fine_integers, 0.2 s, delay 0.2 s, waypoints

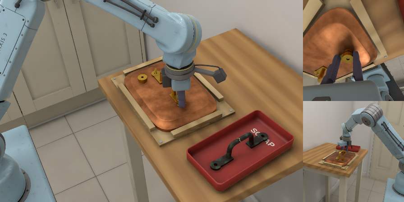R 546 -104 47, 0 -1 -100, -43 -90 1, 33. Camera 198 -744 709, 29 69 -67, 89 -45 -8
54599,-10379,4736,30523,-6870,1,3272

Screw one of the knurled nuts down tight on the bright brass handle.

54566,-10240,5138,30596,-6836,-85,1457
